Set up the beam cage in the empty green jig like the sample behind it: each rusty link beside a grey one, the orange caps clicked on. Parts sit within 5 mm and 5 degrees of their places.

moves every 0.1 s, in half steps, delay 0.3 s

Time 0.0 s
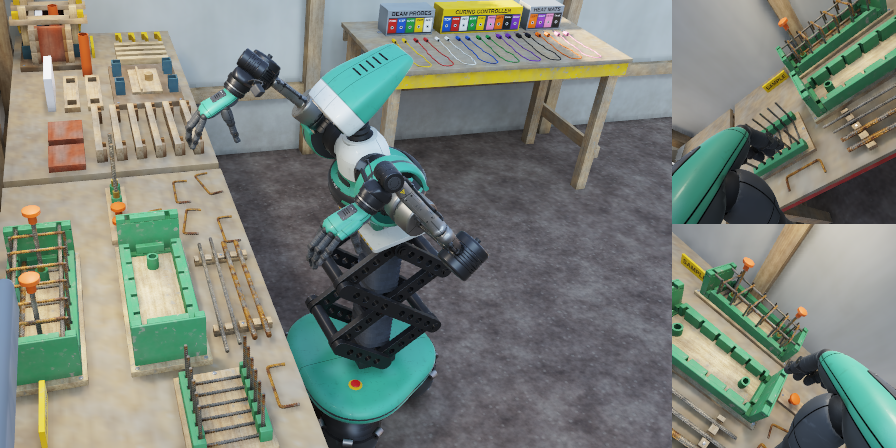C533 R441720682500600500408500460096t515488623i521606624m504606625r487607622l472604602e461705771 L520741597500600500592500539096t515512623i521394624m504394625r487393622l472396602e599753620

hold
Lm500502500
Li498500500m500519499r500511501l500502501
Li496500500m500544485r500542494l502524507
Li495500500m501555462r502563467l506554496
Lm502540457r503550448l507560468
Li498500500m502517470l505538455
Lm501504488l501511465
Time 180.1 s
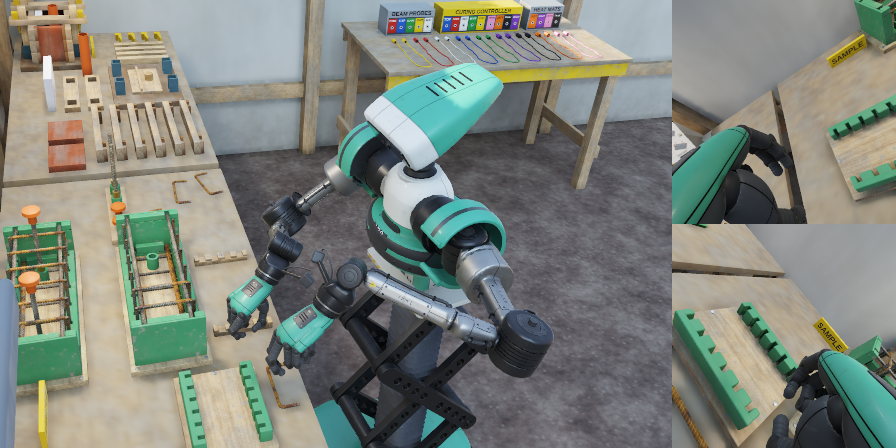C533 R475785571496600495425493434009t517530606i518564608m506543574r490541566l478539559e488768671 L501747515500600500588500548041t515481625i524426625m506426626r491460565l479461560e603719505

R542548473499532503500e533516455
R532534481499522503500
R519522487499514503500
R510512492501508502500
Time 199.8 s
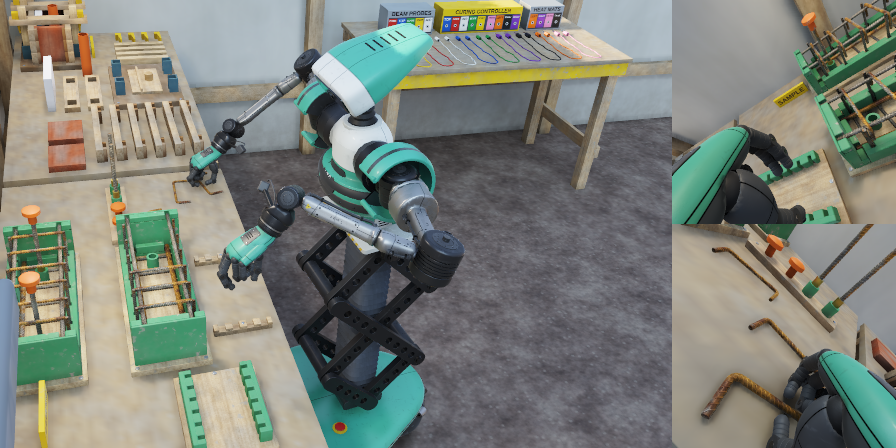C533 R414817785492600494416490447009t517529606i518564608m506543574r490540566l478539559e500717812 L470747577500600500588500548041t515481625i524426625m506426626r491460565l479461560e572719568

Rt500502500i500498500
Rt500505500i500495500
hold
Ri500495500
Ri501495500
Rt500501500i501495500
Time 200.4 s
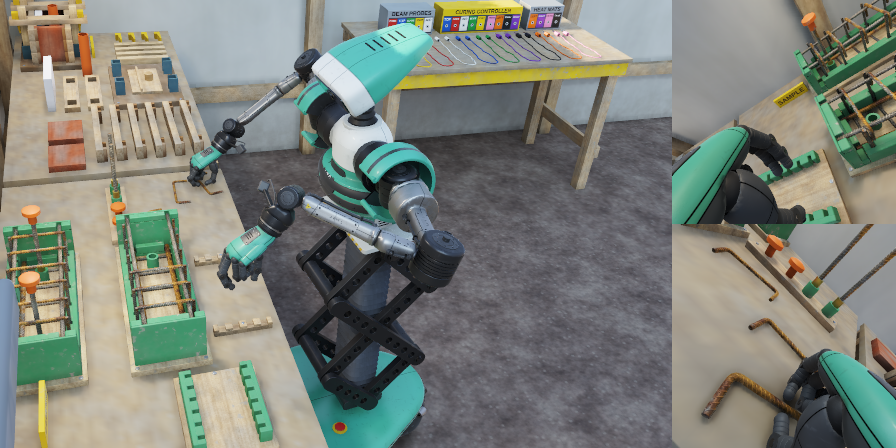C533 R414817785492600494416490447003t517533606i518561608m506543574r490540566l478539559e500717812 L470747577500600500588500548041t515481625i524426625m506426626r491460565l479461560e572719568

Rt500502500i501495500
Rt500503500i500495500
Rt500499500i500499500
Rt500501498i500498498m500500499
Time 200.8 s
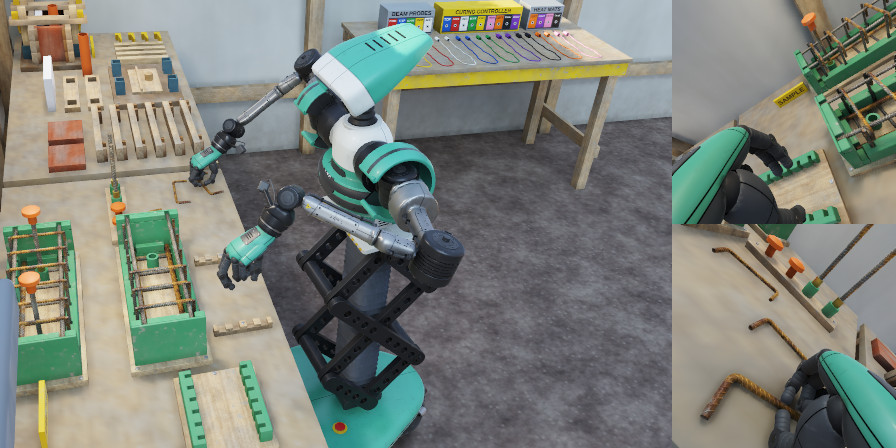C533 R414817785492599494416490447000t517535606i519556608m506543574r490540566l478539559e500717812 L470747577500600500588500548041t515481625i524426625m506426626r491460565l479461560e572719568

R500502500t501503498i501497497m500500497r500500498l501501498
Rt501504498i501496498r500500497
R500502500t501505498i501496498m500500497l501500497
Ri500495498m500500497r500500497l500500498
Rt500505498m500500497r500500497l500500498
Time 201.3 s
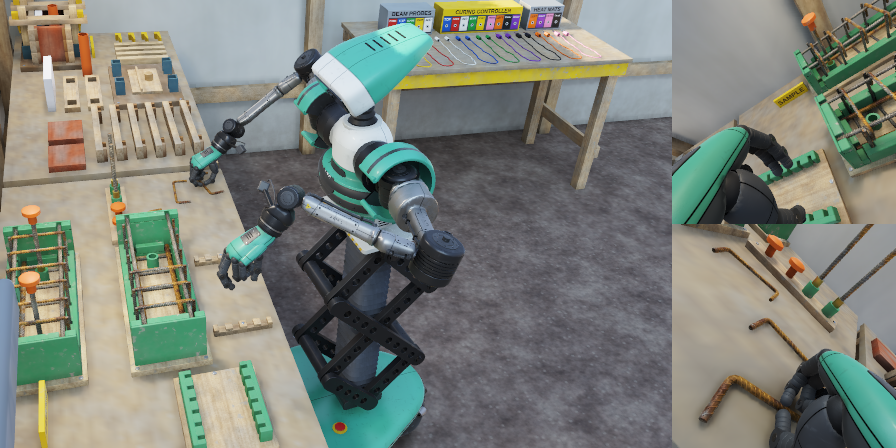C533 R414817785492599494416490447000t517535606i519554607m506543573r490540565l479539559e500717812 L470747577500600500588500548041t515481625i524426625m506426626r491460565l479461560e572719568

Rt500506498i501494497m500500497l500500498
Ri501493496m500500497r500500497l500501498
Rt501507497m500500497l500501498
hold
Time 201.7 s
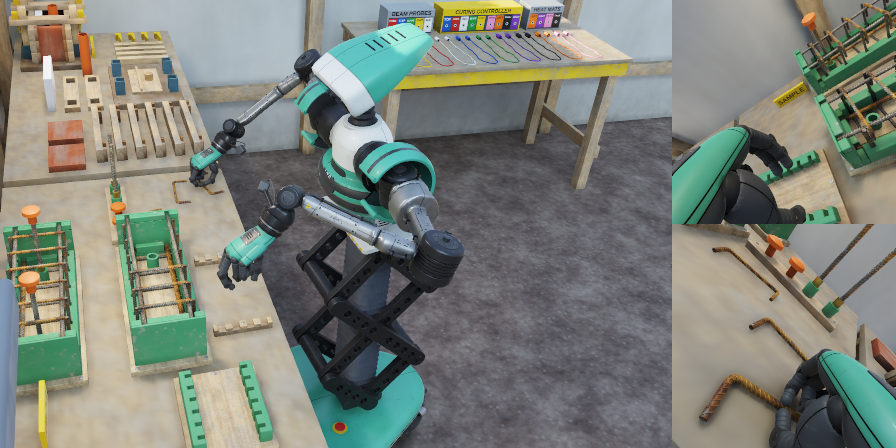C533 R414817785492599494416490447000t518536605i519553608m507543568r490540561l479540555e500718812 L470747577500600500588500548041t515481625i524426625m506426626r491460565l479461560e572719568

Rm500501498r499501498l500501498
hold
Rm500501498l501499500
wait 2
Rl501499501
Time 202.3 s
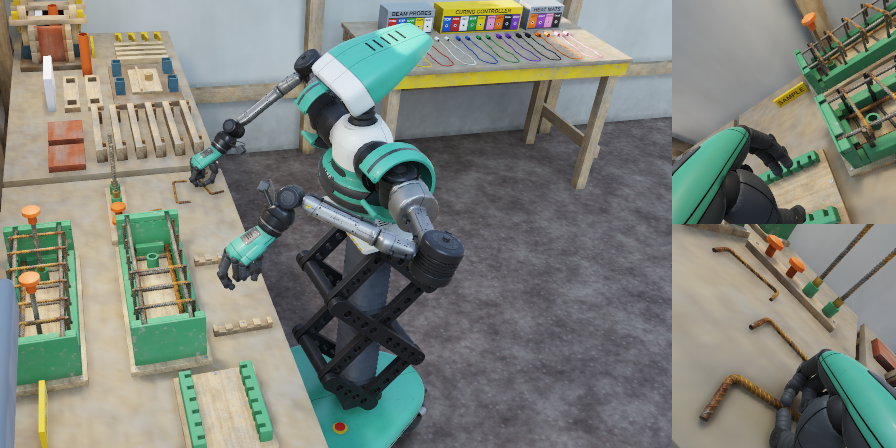C533 R414817785492599494416490447000t517536605i519553608m507544564r490541557l478541552e500718812 L470747577500600500588500548041t515481625i524426625m506426626r491460565l479461560e572719568

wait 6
R500488500
R500474500500498500500
R499454498500492500500
R499442492498488501500
R498440469498482501500
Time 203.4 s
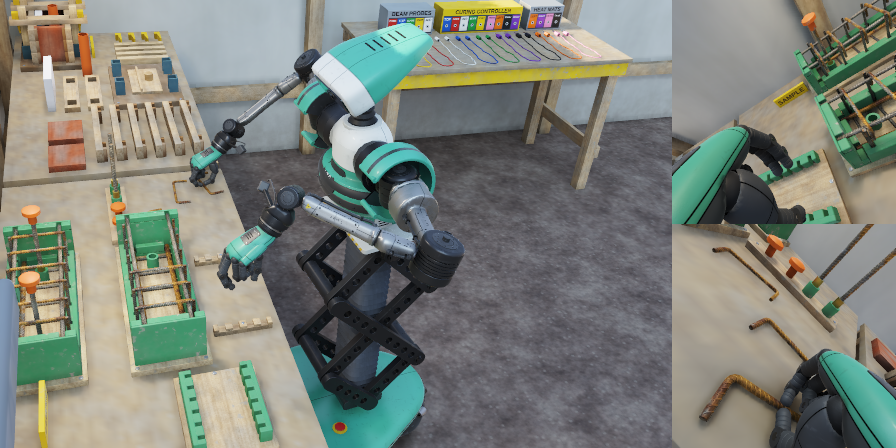C533 R414817785492599494416490447000t517536606i519554608m507545563r490541558l479539553e500717812 L470747577500600500588500548041t515481625i524426625m506426626r491460565l479461560e572719568

R495446442498478501500
R492448418496476501500
R491448404496474501500
R492446399496472501500
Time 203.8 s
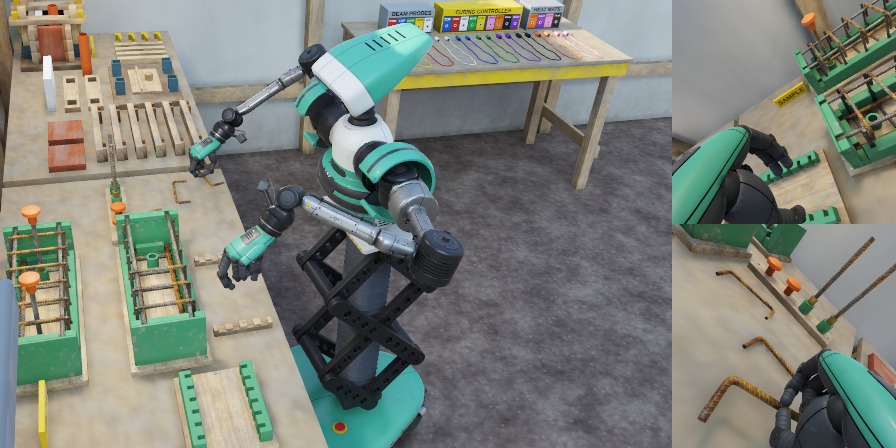C533 R414806782492599493420489440000t518536606i519554608m507545563r490541558l479539553e503713812 L470747577500600500588500548041t515481625i524426625m506426626r491460565l479461560e572719568

R492446399496472499500
R492446399496474499500
R492448399496474501500
R494446399494472502500
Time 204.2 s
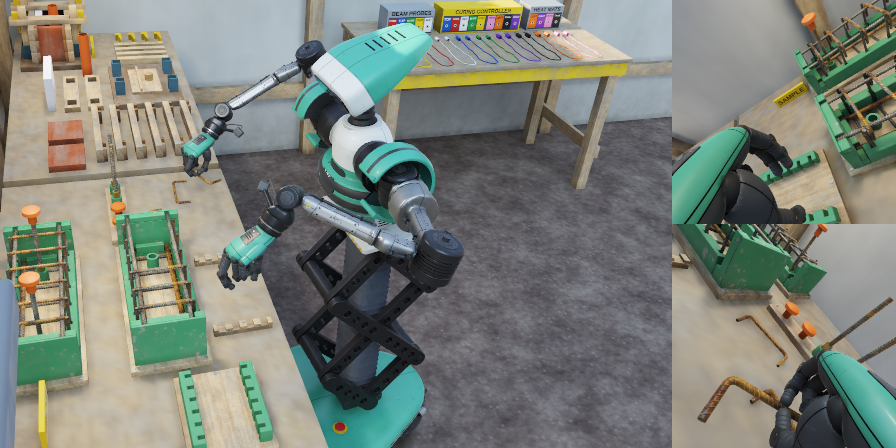C533 R412795763492599490433487427000t518536606i519554608m507545563r490541558l479539553e499710812 L470747577500600500588500548041t515481625i524426625m506426626r491460565l479461560e572719568

R494446399496472501500
R492448399496472501500
R491452398496474501500
R490460396494474502500
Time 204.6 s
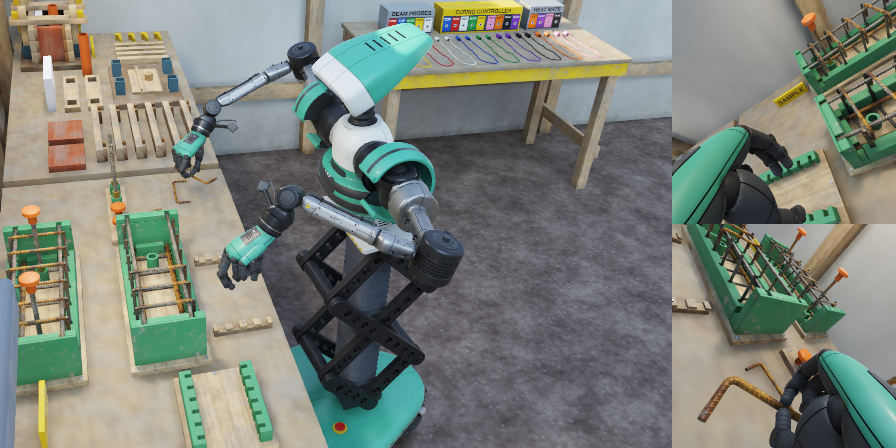C533 R411784742494599486449485415000t518536606i519554608m507545563r490541558l479539553e492712810 L470747577500600500588500548041t515481625i524426625m506426626r491460565l479461560e572719568

R491468391494472502500
R492482389496472501500
R492494389496472501500
R492502387496472501500
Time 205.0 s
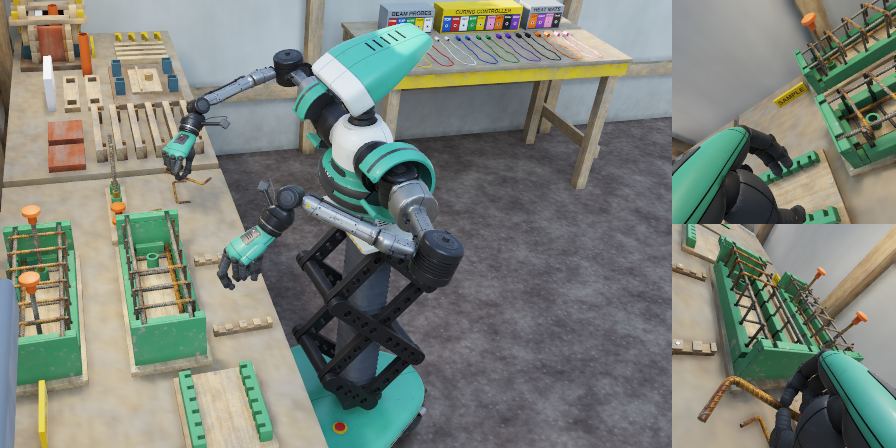C533 R410773717497598482469482407000t518536606i519554608m507545563r490541558l479539553e475720804 L470747577500600500588500548041t515481625i524426625m506426626r491460565l479461560e572719568

R492506387496472501500
R492508387496474501500
R492508389496474501500e435530412
R492508389496474501500e441524406
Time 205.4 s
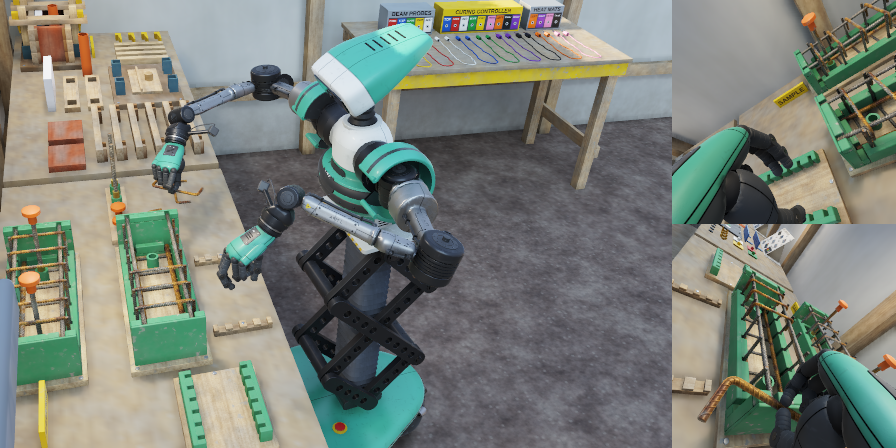C533 R409772696500598480487480403000t518536606i519554608m507545563r490541558l479539553e462727794 L470747577500600500588500548041t515481625i524426625m506426626r491460565l479461560e572719568

R492506389495474504500e447522398
R492508389497474503500e456522393
R494506394496474501500e463516390
R495506409496478501500e475510401
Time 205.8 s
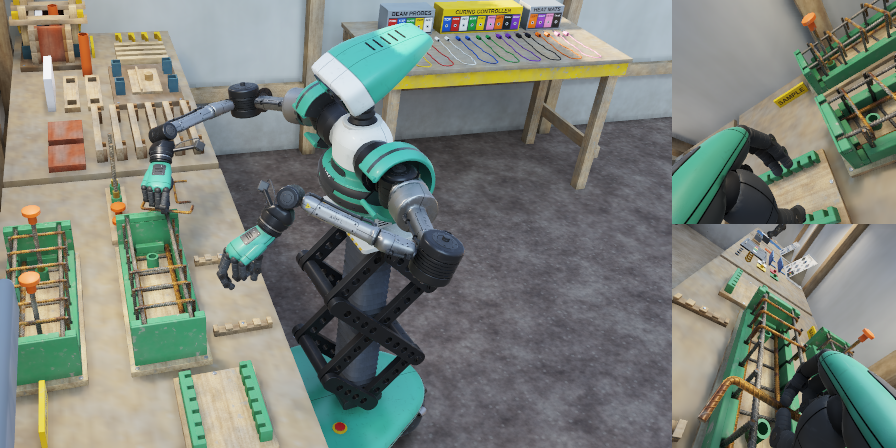C533 R407774673504597478506477403000t518536606i519554608m507545563r490541558l479539553e448734775 L470747577500600500588500548041t515481625i524426625m506426626r491460565l479461560e572719568

R496504425496484501500
R497502446497488503500
R499502465499492503500
R499500484
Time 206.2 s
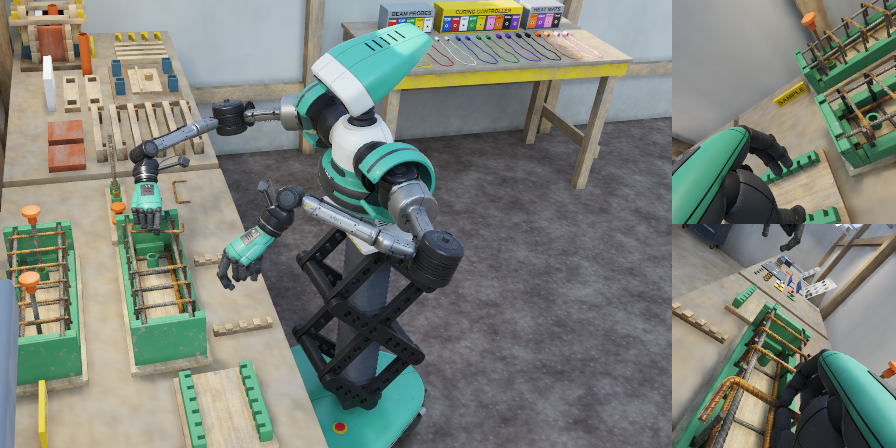C533 R406776651508597477525475406000t518536606i519554608m507545563r490541558l479539553e441738753 L470747577500600500588500548041t515481625i524426625m506426626r491460565l479461560e572719568

hold
R499498503500500500500
hold
R500498500
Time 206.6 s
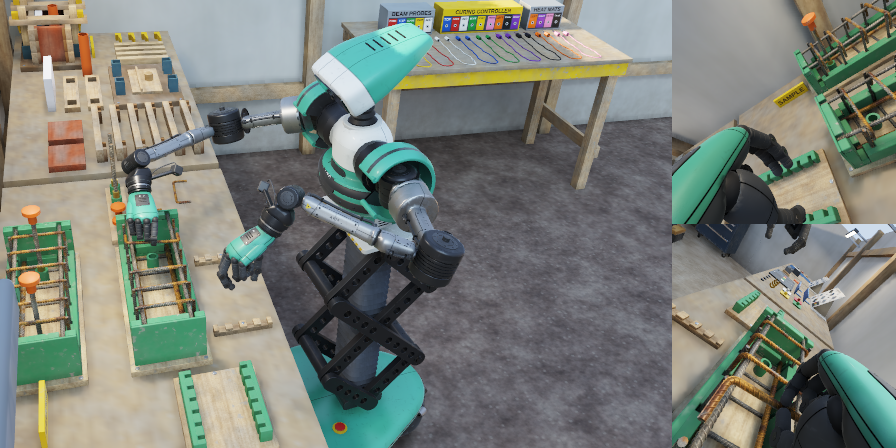C533 R406776642508597476531475408000t518536606i519554608m507545563r490541558l479539553e440738742 L470747577500600500588500548041t515481625i524426625m506426626r491460565l479461560e572719568

R500502500
R501512502501498496500
R502522506503498491500
R502526506503498489500
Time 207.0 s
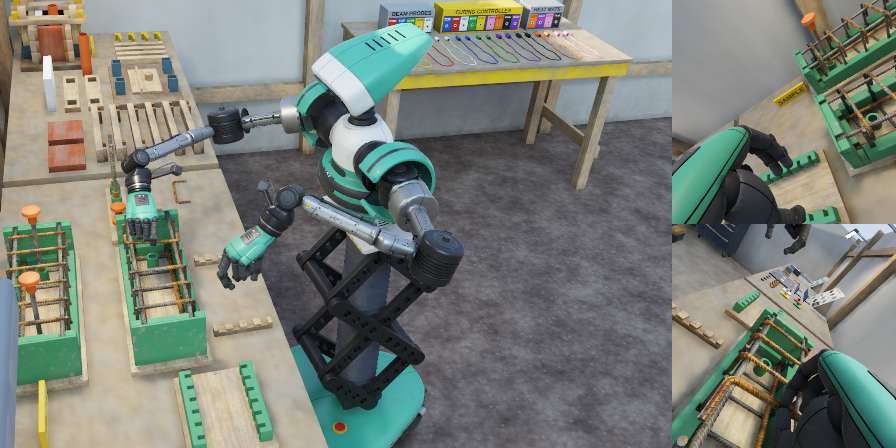C533 R406776642509597476531475408000t518536606i519554608m507545563r490541558l479539553e440738742 L470747577500600500588500548041t515481625i524426625m506426626r491460565l479461560e572719568

R501524504502498493500
R501522502
R500518500502500499500
R500510500
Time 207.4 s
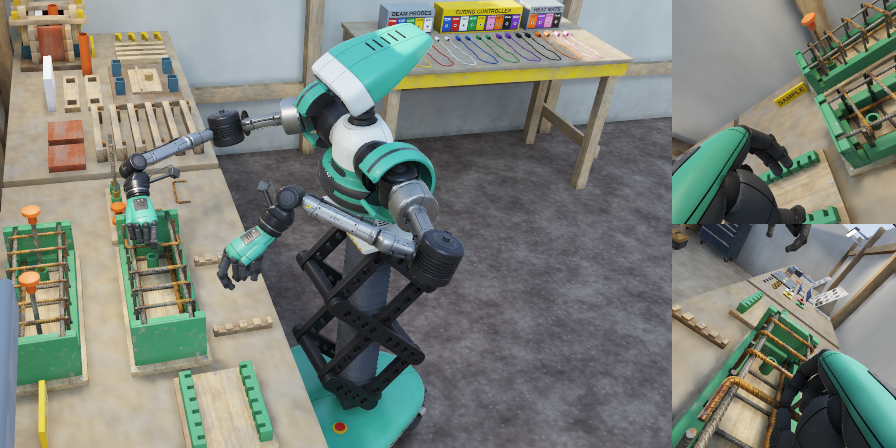C533 R406780643514596478531474408000t518536606i519554608m507545563r490541558l479539553e440740740 L470747577500600500588500548041t515481625i524426625m506426626r491460565l479461560e572719568

hold
hold
Rt501505498i501495497l500499501
Rt500502499i500498499
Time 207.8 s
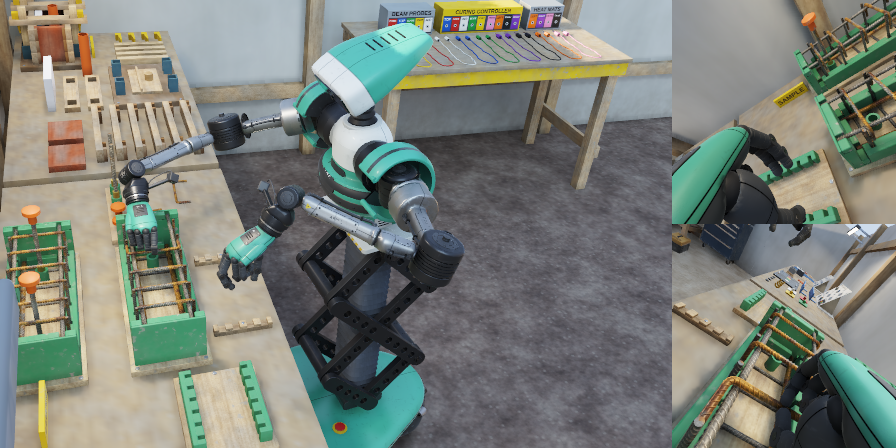C533 R406784643515596478531475408000t518536606i519554608m507545563r490541558l479539553e441741739 L470747577500600500588500548041t515481625i524426625m506426626r491460565l479461560e572719568

Rt500499500i500501500l500501500
Rt500498500l500501500
Rt500498500i500502500
Rt500498500i500503500l501500500
Rt500496500i499504500
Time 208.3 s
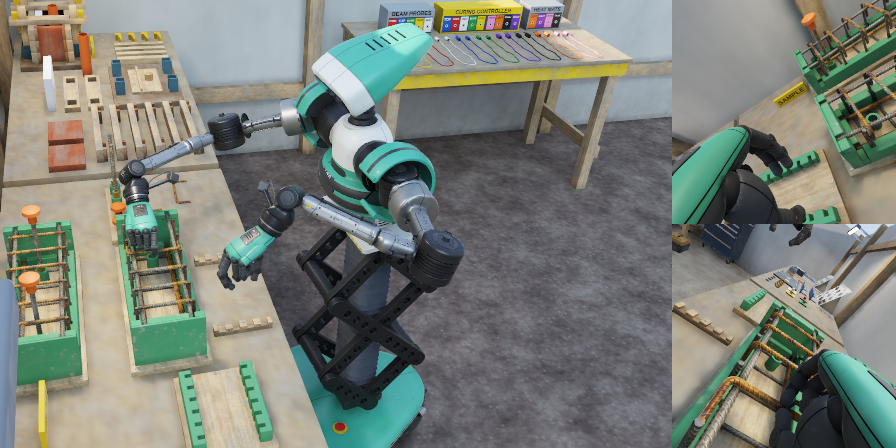C533 R406784643515596478531475408000t518536606i519554608m507545563r490541558l478539554e440741739 L470747577500600500588500548041t515481625i524426625m506426626r491460565l479461560e572719568

Rt500498500i499505500m500499503r500500502l501500502
Rt500501500m500499507r500500504l500499504
Rm500498507r500499503
Rm500500506r500500502l500500503
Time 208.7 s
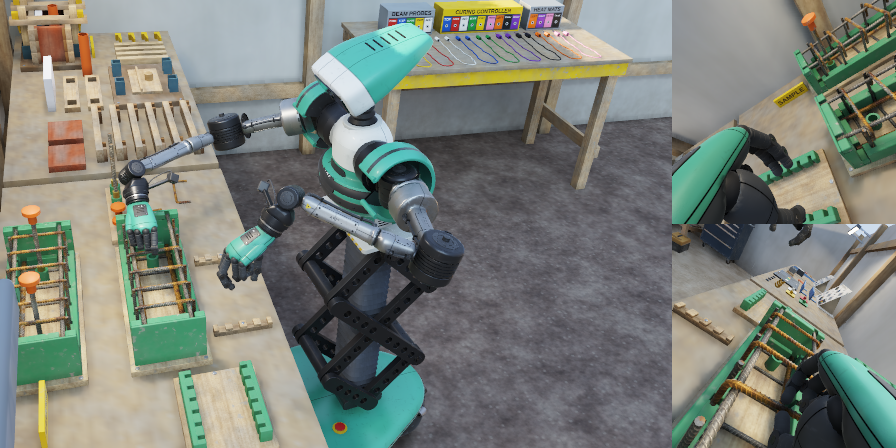C533 R406784643515596479531475408003t518533606i519557608m507545563r490541557l478539553e441741739 L470747577500600500588500548041t515481625i524426625m506426626r491460565l479461560e572719568

Rt500500501m500500502r500500502l501500502
Rm500500502r500500502
Rm500500502r500500502l501500502
Rr500500502
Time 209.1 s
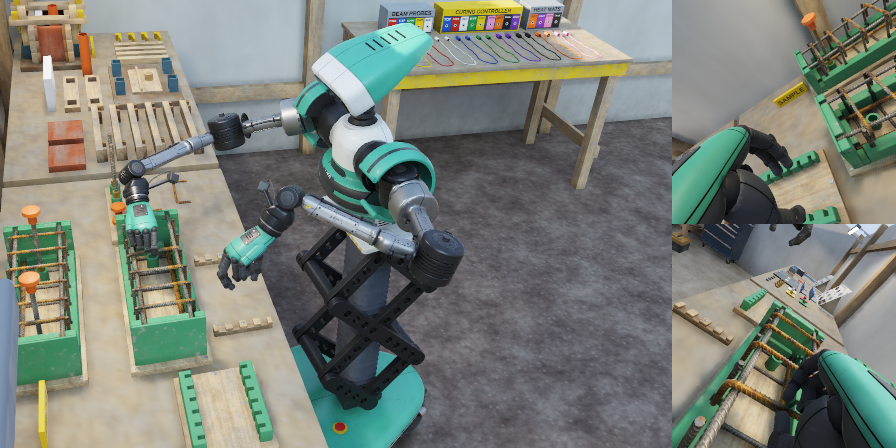C533 R406784643515596479531475408004t518533606i518561608m507543571r490541561l478539557e441741739 L470747577500600500588500548041t515481625i524426625m506426626r491460565l479461560e572719568

R501500497507500502500m499501502r500500502
R501500496516500505500
R502500493523500507500r500499501
R504500492526500508500r500499501
R504500492524500509500
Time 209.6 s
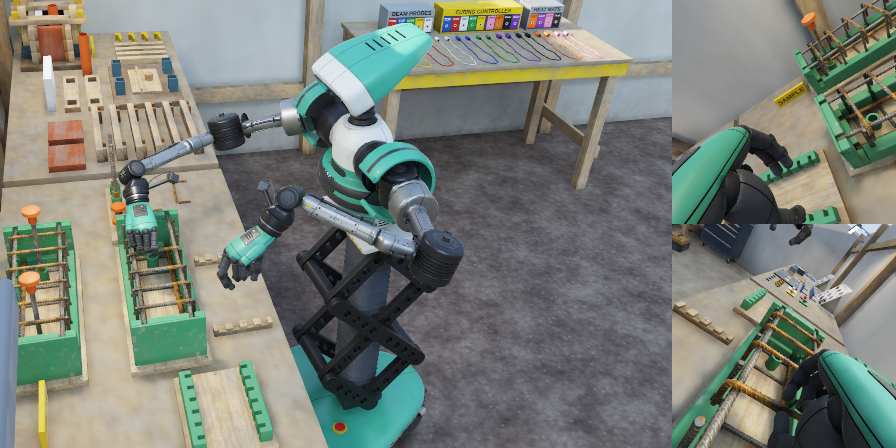C533 R406784643515597480531476408004t518533607i518561608m506543573r490541564l479539560e440741739 L470747577500600500588500548041t515481625i524426625m506426626r491460565l479461560e572719568

R503498495519500506500
R502500493511500503500e499482484
R502500493505500503500
R503498495
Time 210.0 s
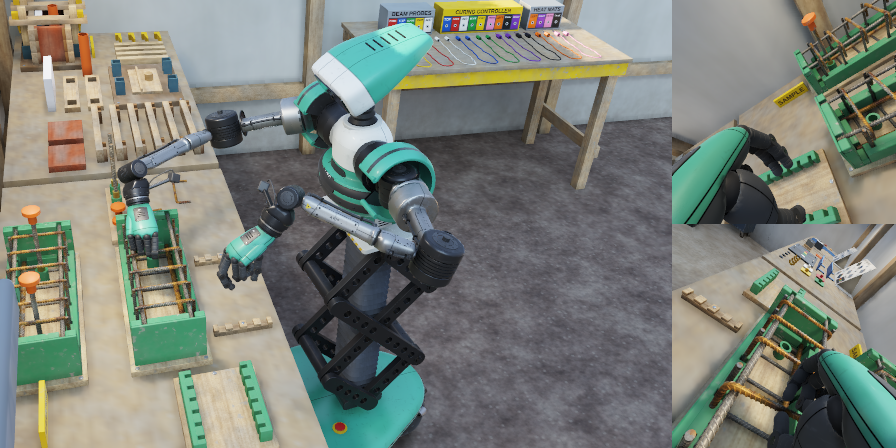C533 R406784642509600497532494405005t518533607i518561608m506543574r490540566l479539560e439736733 L470747577500600500588500548041t515481625i524426625m506426626r491460565l479461560e572719568

R502498499
R498500507
R496500514
hold
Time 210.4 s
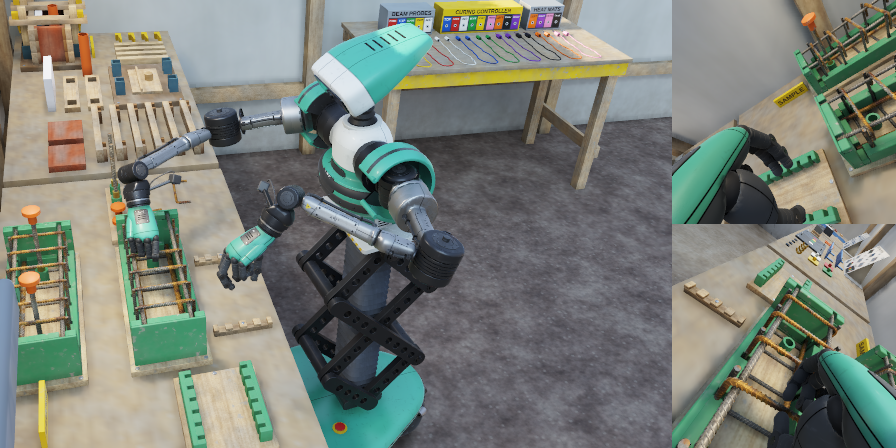C533 R407784641507600503532500405005t518533607i518561608m506543574r490540566l479539560e439734731 L470747577500600500588500548041t515481625i524426625m506426626r491460565l479461560e572719568

R497498505
hold
hold
hold
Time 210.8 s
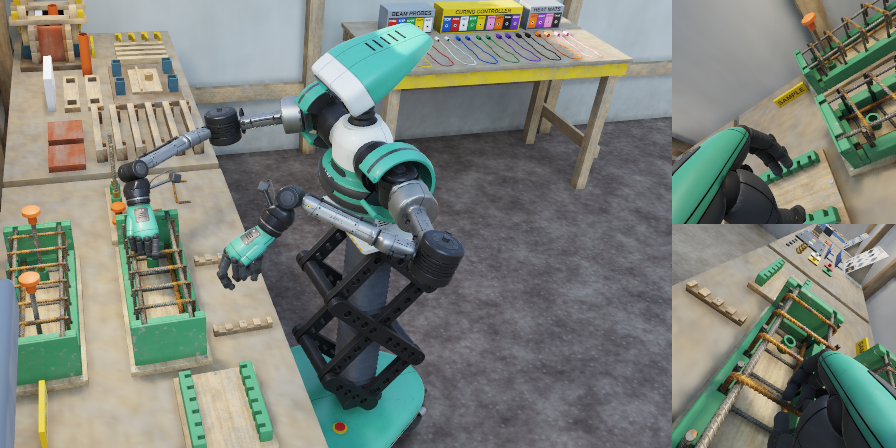C533 R406784643507600502532500405005t518533607i518561608m506543574r490540566l479539560e439734732 L470747577500600500588500548041t515481625i524426625m506426626r491460565l479461560e572719568

R500476500t500497500i500503500
R501454504500502500500
R497452522500510500500
R490468546500518500500
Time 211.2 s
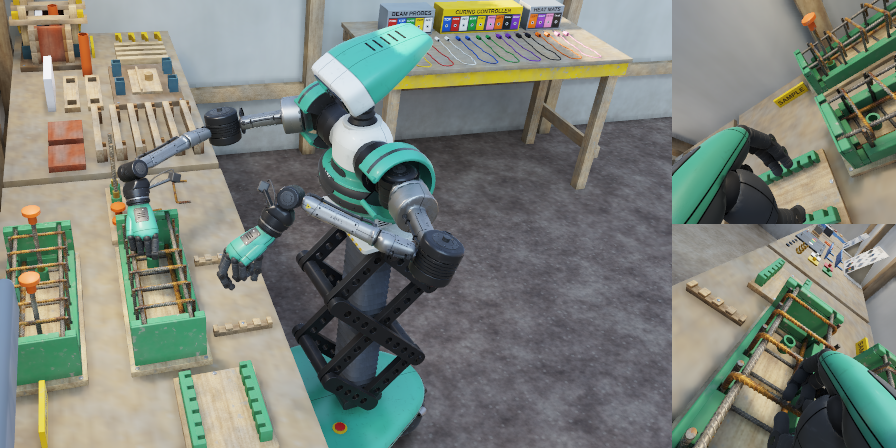C533 R406784643507600502532500405005t518533607i518561608m506543574r490540566l479539560e439734732 L470747577500600500588500548041t515481625i524426625m506426626r491460565l479461560e572719568

R484482571499528503500
R481490587499536503500e508488605
R477494596497540503500
R477494596497540503500
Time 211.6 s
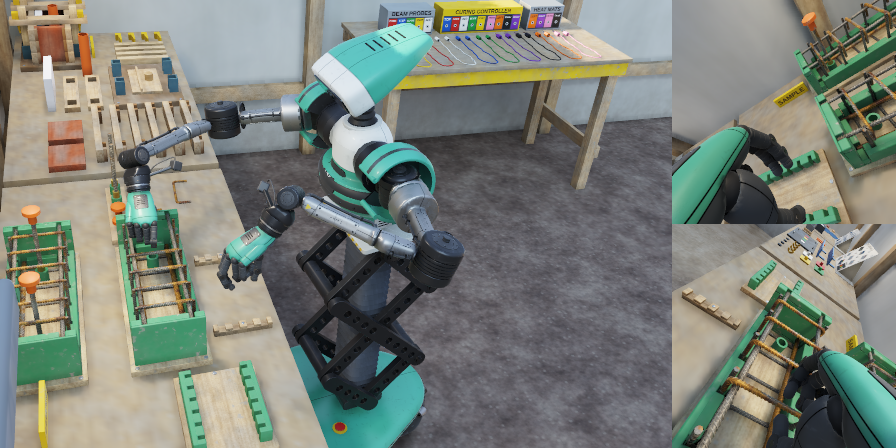C533 R405776647507600502525500403009t517530607i518564608m506544574r490540566l479539560e438731739 L470747577500600500588500548041t515481625i524426625m506426626r491460565l479461560e572719568

R479494596499538503500
R479494596499538503500
R479494596499540503500
R479496596499540503500
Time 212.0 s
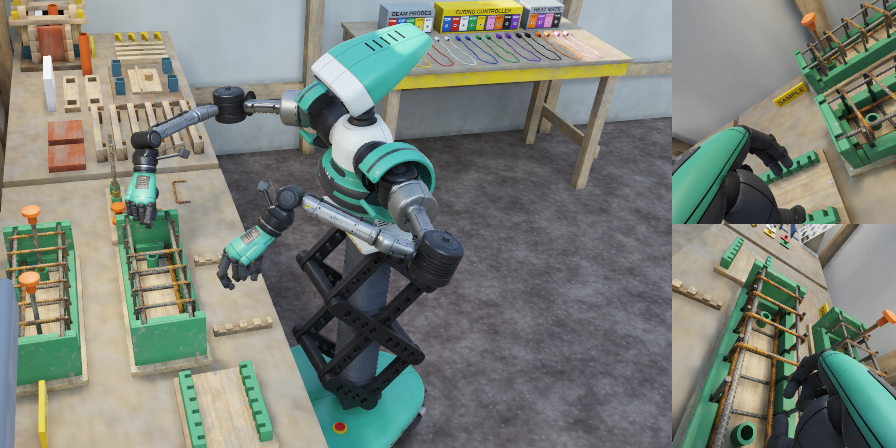C533 R399774669504600498494498400009t517530607i518564608m506544574r490540566l479539560e443729766 L470747577500600500588500548041t515481625i524426625m506426626r491460565l479461560e572719568

R481500593499538503500
R481508589499538504500e546484563
R481518582499538504500e542486551
R484530577497540503500e543490547
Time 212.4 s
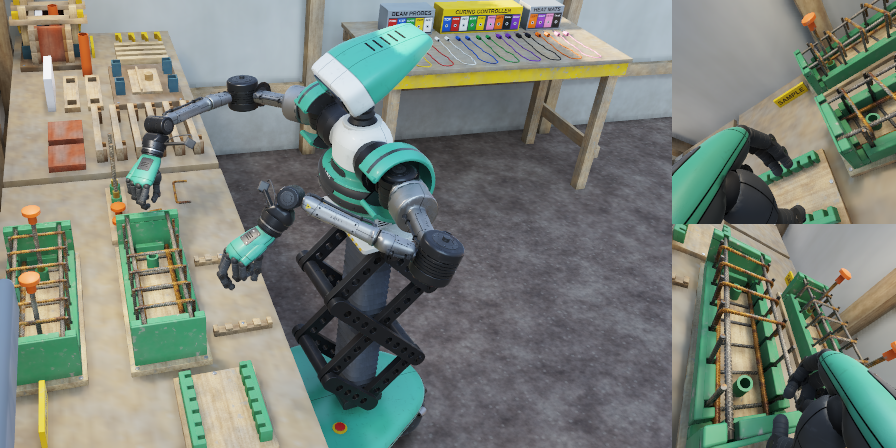C533 R395773686501600496469497405009t517530607i518564608m506544574r490540566l479539560e449727780 L470747577500600500588500548041t515481625i524426625m506426626r491460565l479461560e572719568

R486546570497540503500
R486556566499538504500
R487566561499538504500
R489574556499538503500
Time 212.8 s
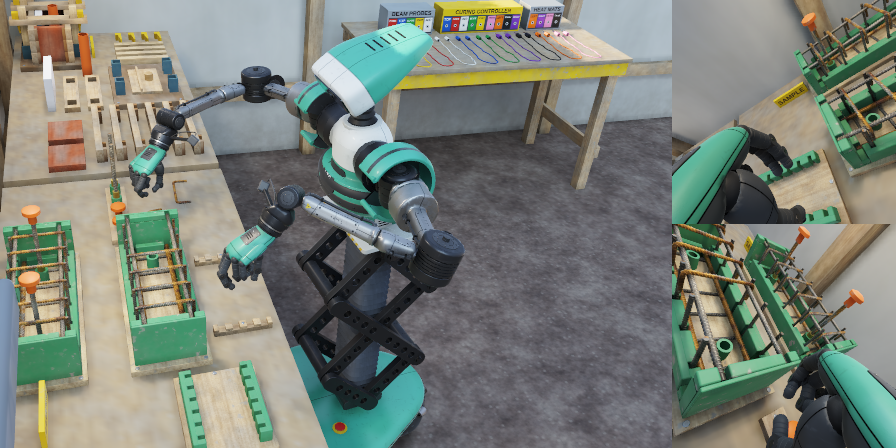C533 R390779706497600494440494420009t517530607i518564608m506544574r490540566l479539560e461725793 L470747577500600500588500548041t515481625i524426625m506426626r491460565l479461560e572719568

R491572549499536503500
R492562540499530503500
R493544530499522503500
R496530520501516502500
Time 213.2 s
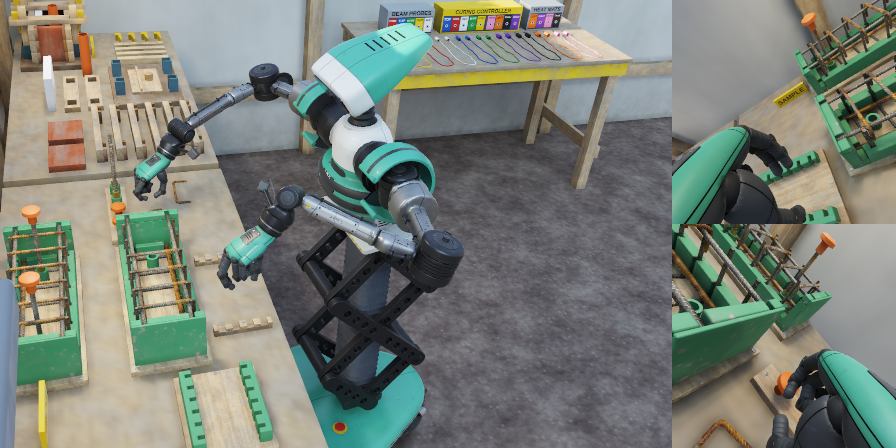C533 R387793718493600495421492439009t517530607i518564608m506544574r490540566l479539560e465726797 L470747577500600500588500548041t515481625i524426625m506426626r491460565l479461560e572719568

R497514511
hold
hold
hold
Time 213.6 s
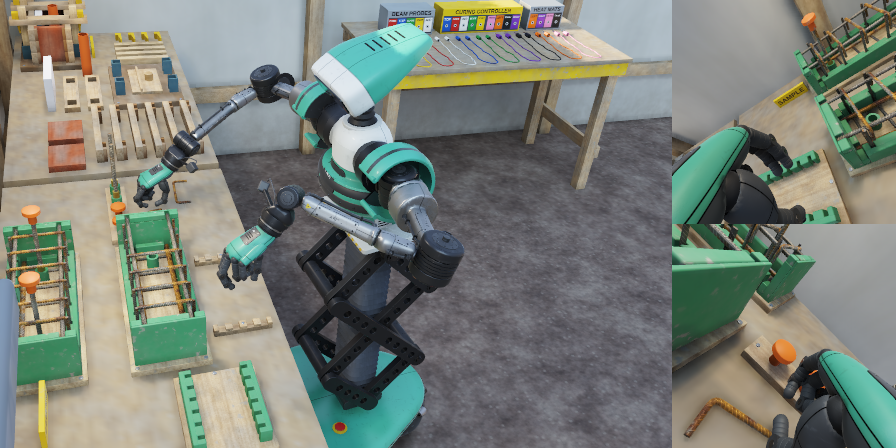C533 R386801724491600495413490451009t517530607i518564608m506544574r490540566l479539560e466727797 L470747577500600500588500548041t515481625i524426625m506426626r491460565l479461560e572719568

hold
R500516500498502501500
R502536499
R502552499
R501554497
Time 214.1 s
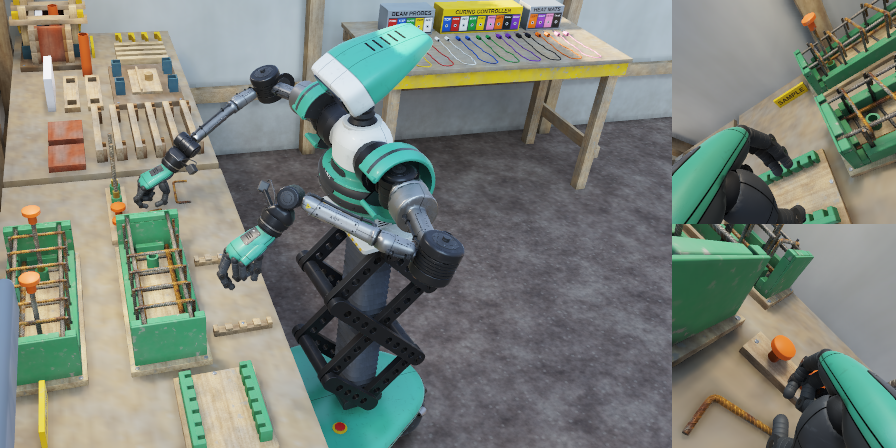C533 R386803724491599495413490453009t517530607i518564608m506544574r490540566l479539560e465727797 L470747577500600500588500548041t515481625i524426625m506426626r491460565l479461560e572719568

R500546500
R502536499
R501524502
R502516499
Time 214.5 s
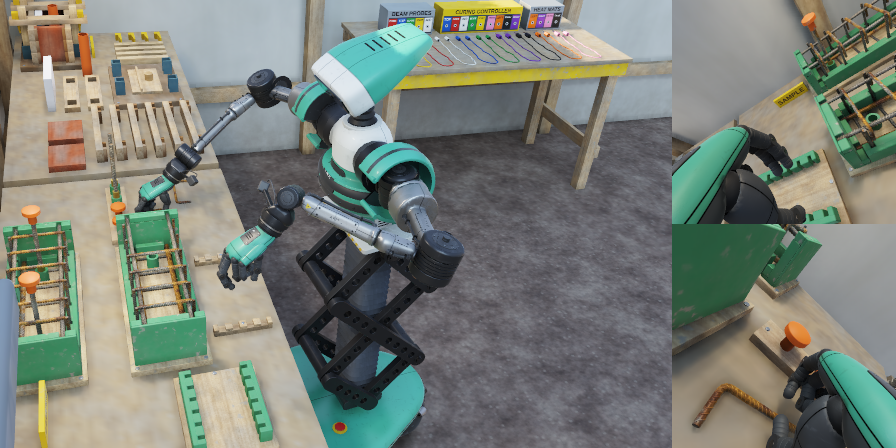C533 R386812724491599495412490453009t517530607i518564608m506544574r490540566l479539560e464730795 L470747577500600500588500548041t515481625i524426625m506426626r491460565l479461560e572719568

R500508500
Rt500499500
hold
hold
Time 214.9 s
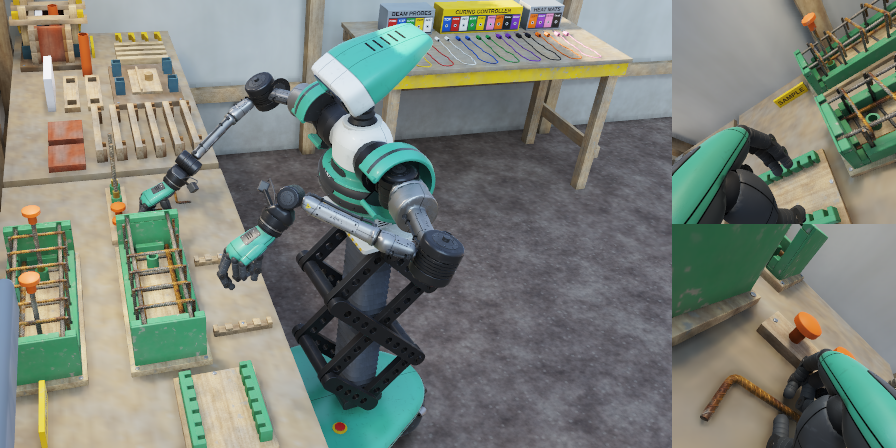C533 R386817724491599495412489453009t517530606i518564608m506544574r490540566l479539560e463732794 L470747577500600500588500548041t515481625i524426625m506426626r491460565l479461560e572719568

Rt500504501i500494500
hold
Ri501494500
Rt501502500i501494499
Rt501502500i501494499
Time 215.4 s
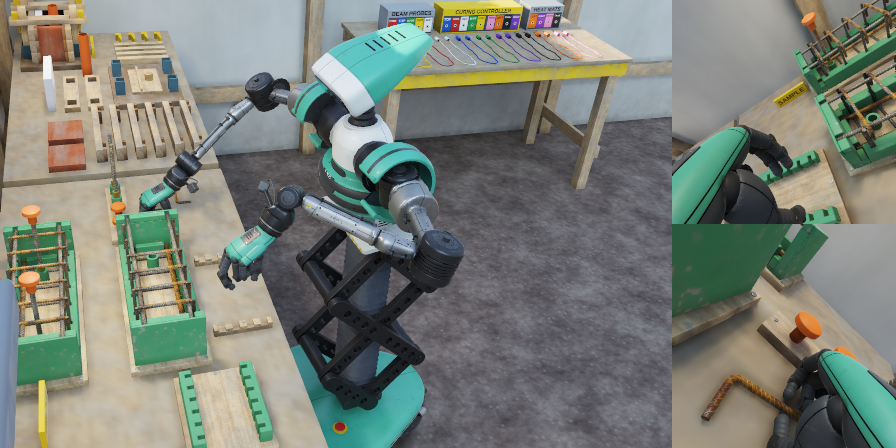C533 R386817724491599495412489453004t517532606i518560609m506544574r490540566l479539560e463732794 L470747577500600500588500548041t515481625i524426625m506426626r491460565l479461560e572719568

Ri500495500
Rt500502501i500495500
Rt501500500i500498499
Rt501503498i501496497m500500498r500501498l500501498
